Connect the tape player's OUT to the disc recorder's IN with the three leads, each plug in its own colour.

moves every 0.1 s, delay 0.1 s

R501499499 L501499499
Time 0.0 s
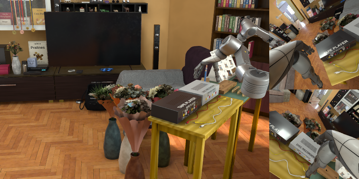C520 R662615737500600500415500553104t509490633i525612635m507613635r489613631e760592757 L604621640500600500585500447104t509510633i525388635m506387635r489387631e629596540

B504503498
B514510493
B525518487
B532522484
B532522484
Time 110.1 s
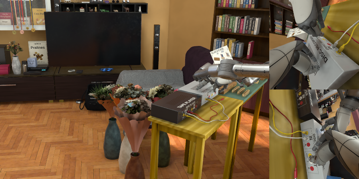C520 R654679750494584554400492501011t515531634i517569636m507547580r489543571e763620755 L620673750457582538433500425007t516466634i517433636m506453580r489456571e630606631

R508503506501519497500
R508505507501519497500
R508506507501519498500
R508507506500519498500
R509508507500519497500
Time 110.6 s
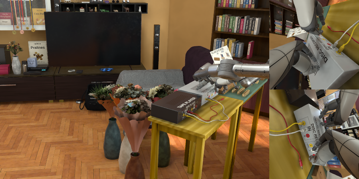C520 R660682754516584552407496535011t515531634i517569636m507547580r489543571e757626753 L620673750457582538433500425007t516466634i517433636m506453580r489456571e630606631

R508508507501519497500e483508494
R508508508501519497500
R508507508501518498500
R507505505501515498500
R506504503501511498500
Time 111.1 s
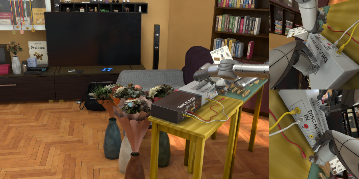C520 R665687758536582543424499565011t515531634i517569636m507547580r489543571e749631750 L619673750457582538433500425007t516466634i517433636m506453580r489456571e630606631

hold
R501499500500501500500
hold
R500499499
R500501499
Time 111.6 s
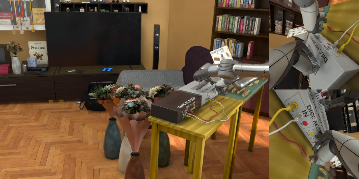C520 R666687759540582541429500570011t515531634i517569636m507547580r489543571e748632749 L620673750457582538433500425007t516466634i517433636m506453580r489456571e630606631

R500507499500502500500
R500514499500504500500
R500517499501504500500
R500517499501503500500
R500513499500502500500
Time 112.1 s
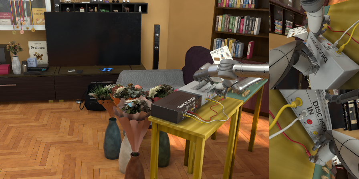C520 R666695759543582539433500574011t515531634i517569636m507547580r489543571e746637746 L619673750457582538433500425007t516466634i517433636m506453580r489456571e630606631

R500509499
hold
hold
R501499499t501503500i500498500
Rt501506500i500495500
Rt501506500
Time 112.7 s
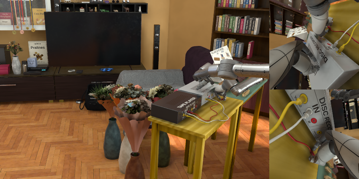C520 R666697759543582538433500574010t515532634i517569636m507547580r489543571e745638746 L620673750457582538433500425007t516466634i517433636m506453580r489456571e630606631

Rt501505500i501494500
Rt501505500i501494500
Rt501505500i501494500
Rt501505500
Rt500504499i501494498
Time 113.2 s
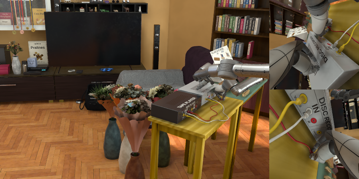C520 R666697759543582538433500574000t517539635i517563637m507547580r489543571e745638746 L620673750457582538433500425007t516466634i517433636m506453580r489456571e630606631

Rt501508497i502490496m500500497r500500497
Rt501510496i502488495
Rt501510496m500500496r500500497
Rt501512496i502488496m500500497r500500497
Rt501512497m500500497r500500497
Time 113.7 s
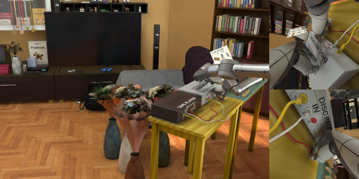C520 R666697759543582538433500574000t517540634i517562635m507547577r489543568e746638746 L620673750457582538433500425007t516466634i517433636m506453580r489456571e630606631

Rt501511497i502490497m500500497r500500497
Rt501511497i502488497m500500497r500501497
Rt501511496m500500497r500501497
Rt501511496m500500497r500501497
Rt501511496m500500497r500501497
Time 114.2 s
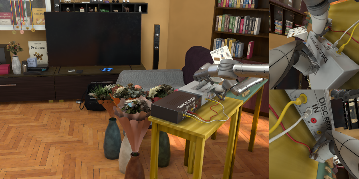C520 R666697759543582538433500574000t517540635i518561636m507547572r489544564e745638746 L620673750457582538433500425007t516466634i517433636m506453580r489456571e630606631

hold
R500501499t501511497i501489496m500501497r500501499
R500503499
R501505499t501510497i501491496r500501499
R501505498t501510497i501492497
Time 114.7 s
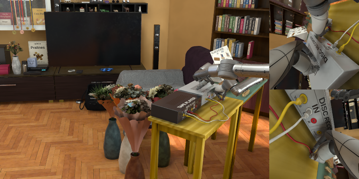C520 R666697759543582538433500574000t517539635i517561636m507548568r489546561e745638745 L620673750457582538433500425007t516466634i517433636m506453580r489456571e630606631

R501503498t501510497r500501500 L500499499
R502493498500500501500t501509497m500500501e500494503
R502479498501499501500r500500501
R501465498503496503500t501508498i501493498
R499458497505494506500t501505499i501495499m500499502r500499502
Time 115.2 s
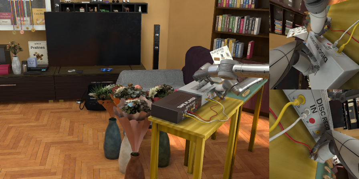C520 R666694759542582539433499574000t517540634i517562636m507549568r489547561e746636747 L619673750457582538433500425007t516466634i517433636m506453580r489456571e630606631

R494459500507492508500t501506499m500499503r500499503
R487462505508490509500i501494498m500499503r500499503e504482508
R478469511507491507500i501493498e497483506
R473477515505494505500t500504499i500495499e490488502
R476493514503497504500t500504499i501495499e488497498
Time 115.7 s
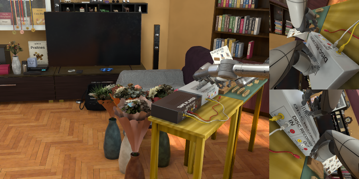C520 R660674762524581554424481562000t517544634i518558635m507547572r489545564e750627751 L620673750457582538433500425007t516466634i517433636m506453580r489456571e630606631

R483504510502498502500t500500501i500500501m499500508r500498507
R491509505t500499500i500499500
R497509501t500504498i500495498m500500505r500499504
R500508499t501508497i502491497m500500497r500501497
R500499499t501508498i501492498m500500497r500500497
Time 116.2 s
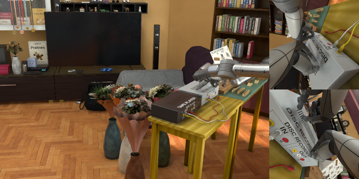C520 R652675767520580557422477559000t517543634i518557635m506547579r489543570e746627750 L619673750457582538433500425007t516466634i517433636m506453580r489456571e630606631

Rt500507499m500500497r500500497
R500499499t500507498m500500497r500500497
Rt501508498
Rm500500497r500501497
Rm500500497r500501498
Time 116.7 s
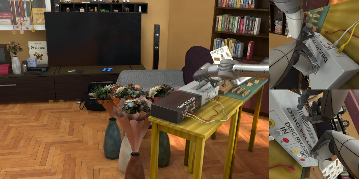C520 R652675767520580557422477559000t517544635i518555636m507547574r489544565e746627750 L619673750457582538433500425007t516466634i517433636m506453580r489456571e630606631

R505495496t501506498i501495498m500500499r500500499
R511490491t500498499i500503500m500500503r500499503
R516488488500497498500t498490499i498512500m500500507r500499506
R519489487499492496500t498489499i498516501m500500507r500499506
R518494490498488495500i498516500m500500505r500500505
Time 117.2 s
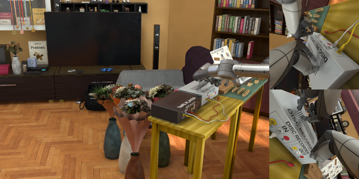C520 R656672765519580557421478557000t517540634i518557636m507547575r489544566e749626751 L619673750457582538433500425007t516466634i517433636m506453580r489456571e630606631

R514501494497486494500i499507499e521486508
R509508498497485493500m500500501
R506513500497485493500
R504520502497484493500
R503528504497484493500
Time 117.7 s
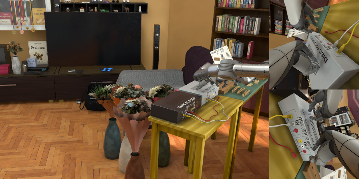C520 R662674762514580558407490536011t515531634i516569635m507547580r489544571e760620755 L619673750457582538433500425007t516466634i517433636m506453580r489456571e630606631

R501528505497487495500
R500523504497490496500
R500514502498493498500
R500505500
hold
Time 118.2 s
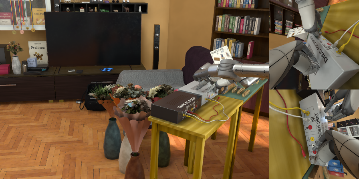C520 R662687765509582557401500515011t515531634i516570635m507547580r489544571e765621755 L619673750457582538433500425007t516466634i517433636m506453580r489456571e630606631

hold
R500506499500502500500e494503499
R500514499500503500500
R500517499501503500500
R500517499501502500500
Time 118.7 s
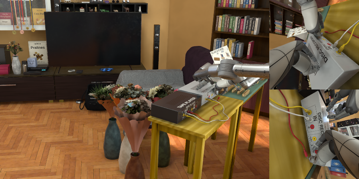C520 R662691765509582556401500516011t515531634i516570635m507547580r489544571e764623755 L619673750457582538433500425007t516466634i517433636m506453580r489456571e630606631

R500513499500501500500
R501510498
hold
R500500499
hold
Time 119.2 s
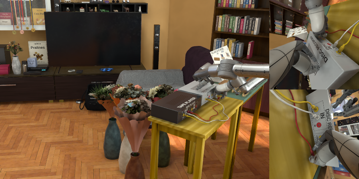C520 R662697765511582556402500518011t515531634i516569635m507547580r489544571e763627753 L619673750457582538433500425007t516466634i517433636m506453580r489456571e630606631

Rt500503500i500498500
Rt500504501i500497501
Ri500497500
Rt501504500i501495500
Rt501506500i501494500
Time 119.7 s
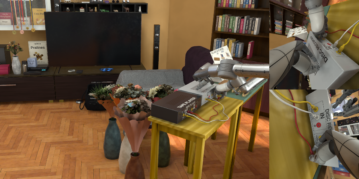C520 R662697765510582556402500518006t516534635i517567635m507547580r489544571e763627753 L619673750457582538433500425007t516466634i517433636m506453580r489456571e630606631

hold
Rt501505500i501495500
Rt500502499i500497499
Rt500506498i501492498m500500499r500500499
R501500499t501510497i502489496m500500496r500500497
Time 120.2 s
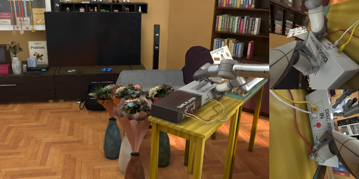C520 R662697765510582556402500518000t517538635i517563636m507547580r489544571e763627753 L619673750457582538433500425007t516466634i517433636m506453580r489456571e630606631

Rt500507498i501492498
Rt500508497i501492497m500500497r500500497
Rt500509497i501491497m500500497r500500497
Rt501510497m500500497r500500497
Rt501510497i502490497m500500497r500500497
